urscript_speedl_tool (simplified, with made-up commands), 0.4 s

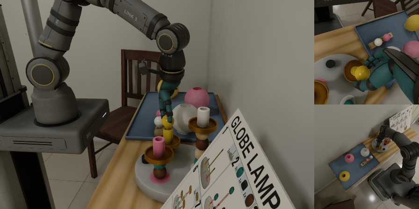R 22 277 575, 7 90 -43, -15 44 89, 44, tips 13 11 104, 18 67 105, 3 68 106. Base. Camera 410, -1 38 93, 100 3 0

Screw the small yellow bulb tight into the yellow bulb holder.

speedl(in_tool([0.003, -0.001, 0.002, 0.00, -0.49, -1.00]), a=5)
rq_move(115)
set_thumb([0.000, 0.000, 0.000])
set_index([0.000, 0.000, 0.000])
set_middle([0.000, 0.000, 0.000])
set_base([0.000, 0.000, 0.000])
